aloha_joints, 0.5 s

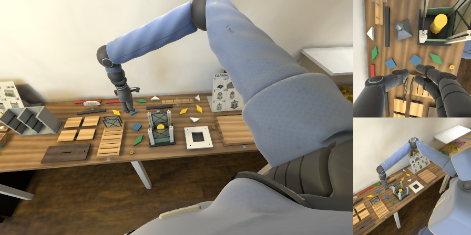R joints 98 17 -116 91 -67 -1 1, 831 -32 236, 13 -5 -99, -95 29 -14, 13, tips 0 -19 177, 15 17 178, -15 17 178. Torso joints 895. Base. Camera 130 -36 906, 58 -26 -77, -40 -91 0
[1.712, 0.297, -2.027, 1.590, -1.171, -0.020, 0.019, 0.09, 0.000, -0.019, 0.177, 0.015, 0.017, 0.178, -0.015, 0.017, 0.178, 0.895, 0.000, 0.000, 0.000]

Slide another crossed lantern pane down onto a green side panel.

[1.626, 0.058, -2.041, 1.355, -1.155, -0.133, 0.071, 0.09, 0.000, -0.019, 0.177, 0.015, 0.017, 0.178, -0.015, 0.016, 0.178, 0.894, 0.000, 0.000, 0.000]
